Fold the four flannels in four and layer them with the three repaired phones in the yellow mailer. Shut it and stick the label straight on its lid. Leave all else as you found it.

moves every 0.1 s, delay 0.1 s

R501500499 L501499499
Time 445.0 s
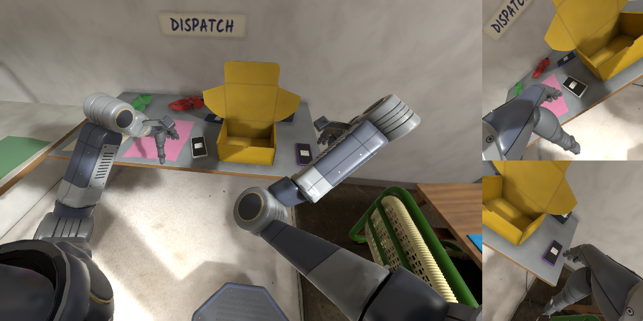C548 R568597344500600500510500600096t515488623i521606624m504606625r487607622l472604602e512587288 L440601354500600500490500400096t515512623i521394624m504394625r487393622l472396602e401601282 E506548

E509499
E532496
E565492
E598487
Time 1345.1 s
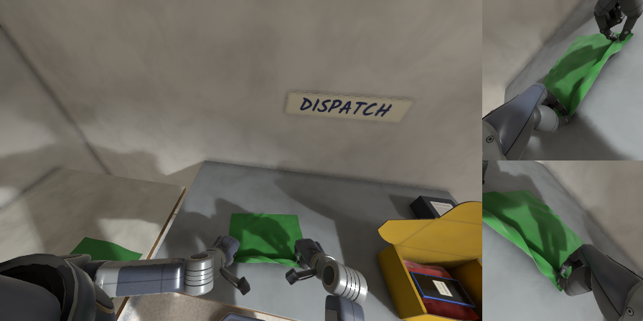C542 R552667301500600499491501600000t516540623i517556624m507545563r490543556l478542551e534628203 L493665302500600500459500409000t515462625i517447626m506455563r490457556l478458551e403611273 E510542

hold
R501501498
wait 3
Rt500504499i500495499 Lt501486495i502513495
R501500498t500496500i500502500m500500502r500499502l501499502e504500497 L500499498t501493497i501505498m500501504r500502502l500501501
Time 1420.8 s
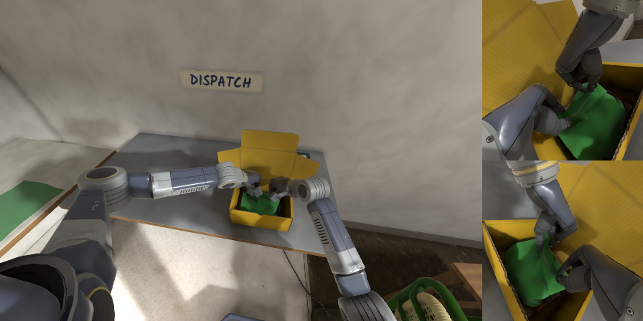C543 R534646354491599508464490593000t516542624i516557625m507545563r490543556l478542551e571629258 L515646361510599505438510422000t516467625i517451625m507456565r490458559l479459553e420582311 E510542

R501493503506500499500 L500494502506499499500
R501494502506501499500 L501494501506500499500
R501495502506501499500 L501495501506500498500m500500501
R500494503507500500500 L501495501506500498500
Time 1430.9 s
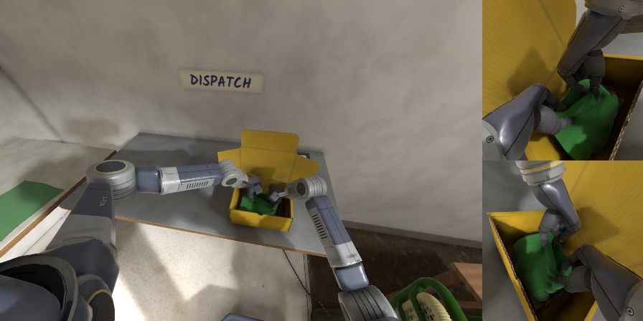C543 R534653351489599492463503593000t516542624i516557625m507545563r490543556l478542551e572627261 L515653359507599490436497423000t517466625i520450625m507455564r489457557l478458552e425579314 E510542

R500501497503500499500 L499501497503500499500t500488496i501510496
R499501497503500499500 L499501497503500500500t500487496i502512495
R499501497503500499500 L499502497503500500500t500486496i502513495m500499499r500500499l500499500
R500501497503500500500 L499502498503500500500t501485495i503514494
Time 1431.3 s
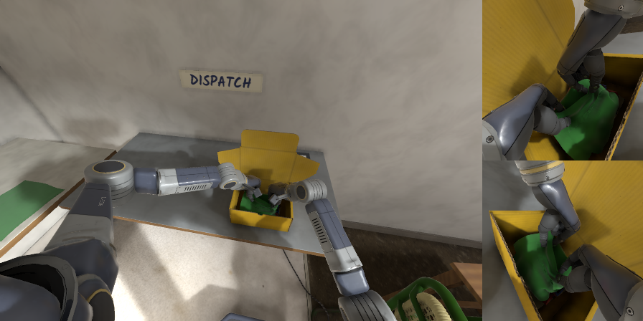C543 R533654351490599497463499593000t516542624i516557625m507545563r490543556l478542551e571629259 L515653359508600495436501423000t515465625i517450625m507456565r490457558l478459552e424579314 E510542

Lt501484495i503516494l500499499
L500501498t501483495i502517493m500500499r500500499
hold
hold
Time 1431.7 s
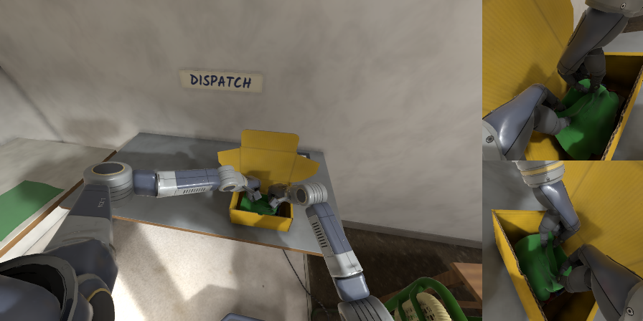C543 R533654350490599499463497593000t516542624i516557625m507545563r490543556l478542551e571629257 L515654359508600497436503423000t515465625i518450625m507455563r490457557l478458551e423580313 E510542

hold
hold
R501500498 L499501498i501516493
R501500496t500507497i501493497m500500502r500499502l500499501 L498501497t501488496i500510496m500500502r500500501l501501501
R501500495t500496499i500501499m500500504r500499504l501499503 L497501497t500498498i498497499m500501507r500500504l501501503
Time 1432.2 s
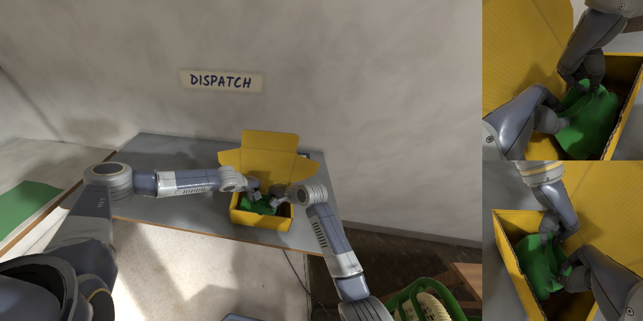C543 R534654350490599499463497593000t516542624i516557625m507545563r490543556l478541551e571630256 L514654358508600497436503423000t515464625i518449626m507455563r490457556l478458551e423580313 E510542

R501500495t499488500i499507500m500499510r500497507l500499505 L497501497t500506499i497486500m500500508r500502509l501503506
R502500495t499486501i499509501r500498505l500499505 L497501497t500508500i498486500l501502507
R502500495t499486501i499508501r500499503l500499503 L497500497t500509500i498486499m500500502
R501499495t499490501i499504501m499500502r500500502l500500502 L498500496t500508500i499490499m499500502
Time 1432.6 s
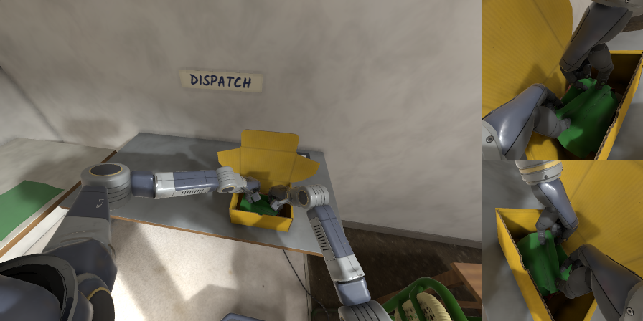C543 R534654348490599499463497593010t515530624i515565625m507544573r490540562l478540556e571630254 L513654357508600497436503423009t515470624i515436625m507455571r490459565l479461558e422580312 E510542

R500499495t499493500i499500500m499500502r500500502l501500502 L498500496i499496500r500500501l500500501
R500499497t500499500i500499500r500500502 Lt500501500m500501503
Rt500503500m500500501r500500502 Lt500492499i501506499m500501501r500500499
Rt500503500i500498500r500500502l500499502 Lt501487498i502511498m500501498r500500497l501499498
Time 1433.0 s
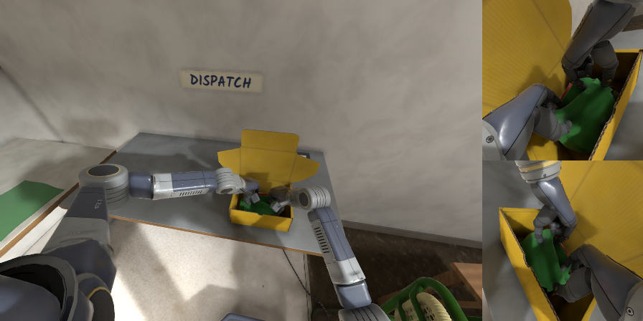C543 R534654347490599499463497593015t515525624i515566626m506544574r490540564l479540558e570631254 L513654356508600497436503423012t515472624i515432625m506456573r490459566l478461559e421580312 E510542

Rt501507499i501493499m500500499r500500501l500499501 Lt501486497i502512497
Rt501510498i501489497m500500497r500500497l500500498 Lm500500497r500500497l501499497
Rr500500497l501500497 Lt500494499m500500497r500500497l501500498
Rt500504499i500496499m500500497r500500497 Lt500499500i500501500m500500497l500500498
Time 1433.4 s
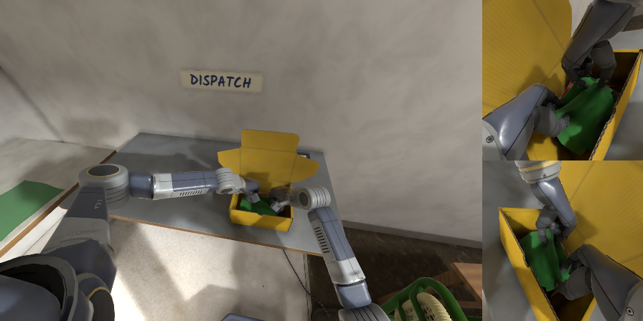C543 R534654347490599499463497593003t516533623i516558624m506544573r490540564l478539558e570631254 L513654356508600497436503423000t516460621i517442623m506457570r490459563l479460556e421580312 E510542

Rt500499500i500501501m500500497r500500497l501501498 Lt499501501i499499501m500500497r500500497l500500498
Rm500500497l500501498 Lt499502501m500500497l500500498
Ri500502501m500500497r500501498 Lt499502501i499498501r500499497l500499498
Rt499499501m500500499r500501500 Lt500502501m500499499r500499499
Rt499499501m500500501l500500501 Lt500502501i500498501m500499501r500499500l500500501
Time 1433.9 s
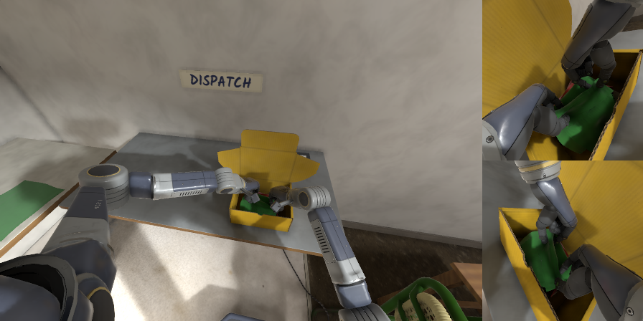C543 R534654347490599499463497593003t516533623i516558625m506544568r490541561l479540555e570631254 L513654356508600497436503423000t516462623i516439624m506456566r490459559l478459553e421580312 E510542

Rt499499501r500500502 Lt500502501m500500503r500500502
Rm500500502l500500502 Lt500502501i500498501m500500502
R500499500t500497500i499503500m500500502r500500502 L499499498t499507501i499495500m500500502r500500502l501500502
R499499501t500493501i499509501m500500502r500500502l501499503 L499499496t499516502i499488501m500500504r500500502l500500502
R499499502t500489500i499513500m500500502 L499500496t499522501i499484500m500500505
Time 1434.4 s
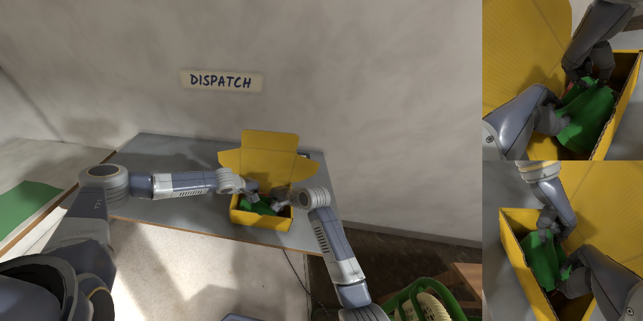C543 R534654347490599499463497593005t515532624i516559625m506544570r490541562l478540556e570631254 L513654356508600497436503423001t516463624i516437625m506456568r490459561l478460555e421580312 E510542

R499499502i499512500m500500502r500500502l500499503 L498500496t500520500i500486500m500500505r500500502l500500502
R499499502m500500502r500500502 L498500496t500517499m500500502r500500502
R499500502m500500502l500500501 L499500496t500512499m500500502r500500502l500500502
Rr500499501 L499500496t500508499r500500502
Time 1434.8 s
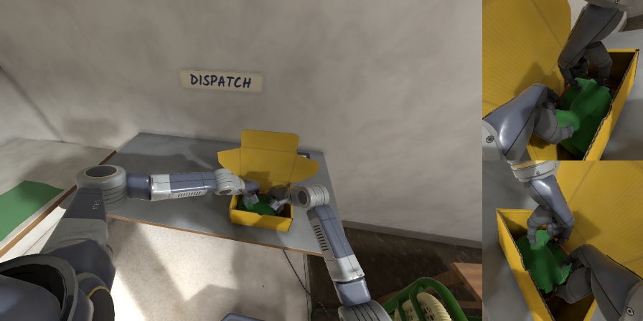C543 R534654348490599499463497593022t515521624i515573625m506544573r490541565l478539560e571630255 L512654355508600497436503423034t515487624i515420625m506456573r490459563l478460557e420581311 E510542

L498499496
R500499499 L499499496t500498500l501500501
L499499496t500494501i500503500r500501501l501501501
L499500496t500489501i500508500m500500498r500501499l501501499
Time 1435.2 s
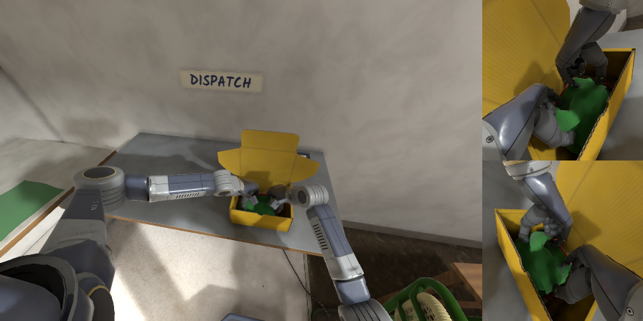C543 R534654349490599499463497593023t515521624i515573625m506544574r490540566l479539560e571630255 L511654354508600497436503423039t515492623i515420625m506456575r490459565l478460559e419581311 E510542

L498500496t501485500i501512499m500500497r500500497l500500497
Li501510499l501500497
Lm500500497r500500497l501499497
Li500503500m500500497r500500497l501499498
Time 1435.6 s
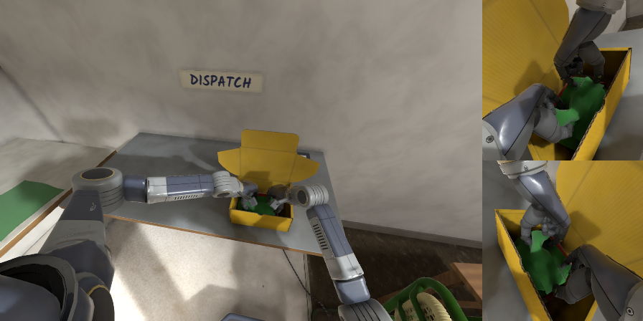C543 R534654349490599499463497593023t515521624i515573625m506544574r490540566l479539560e571630255 L511654353508600497436503423020t516479624i516430625m506456572r490459563l479461557e418581310 E510542

Lm500500497l500500498
Lt499500500i499500500m500500497r500499498l500499499
Lm500500499r500499500
Li499500500r500500501l500500501
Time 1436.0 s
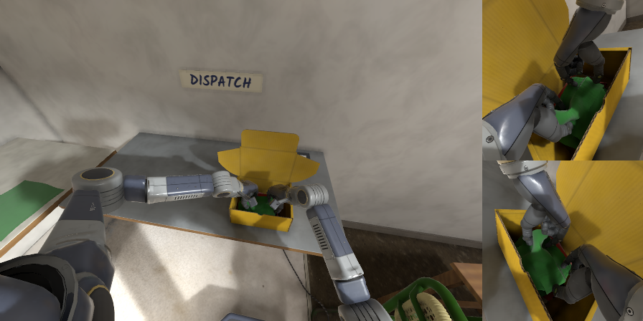C543 R534654349490599499463497593023t515521624i515573625m506544574r490540566l479539560e571630255 L511654353508600497436503423017t515476624i515432624m506456568r490459560l479459554e418581310 E510542

Lm500500502r500500502l500501502
Lr500501502l500501502
Lm500500503r500500502l500501502
Lt500501500i500500501r500500502
R500498499 L500498499m500500502
R500496499 L500496499l501500501
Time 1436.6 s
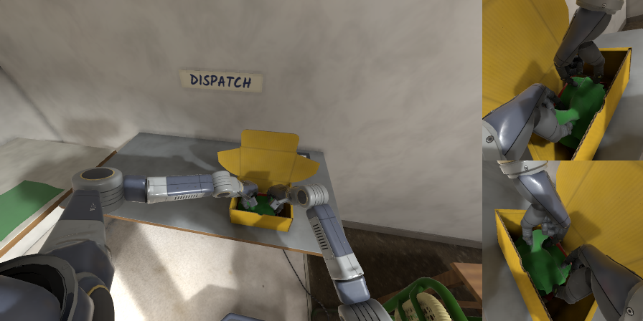C543 R534654349490599499463497593023t515521624i515573625m506544574r490540566l479539560e571630255 L511654353508600497436503423017t515477624i515432625m507457571r490459563l478461557e418581310 E510542

R500494499 L500494499t500499500m500500501r500500501
R500492499 L501491499e500493502
R501489499 L501489498t500507501i500490500m500500502r500500502l500500502e500492502
R501488499 L500489498t500510501i500488500e500492502
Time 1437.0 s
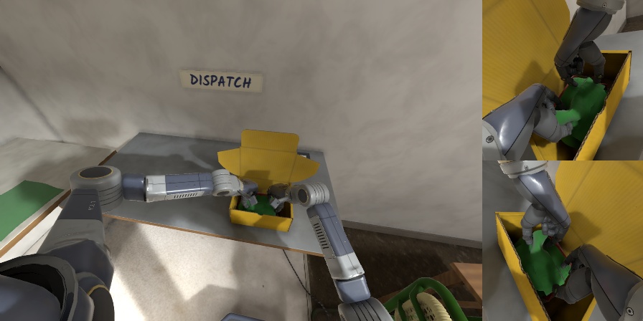C543 R534652349490599499463497593023t515521624i515573625m506544574r490540566l479539560e571630256 L511652353508600497436503423018t515477624i515431626m507457572r490459564l479461558e418580310 E510542

R501488499 L499489499t500509500m500500502
R500488499 L499488499r500501501
R501488499 L500487498
R501487498 L500487498
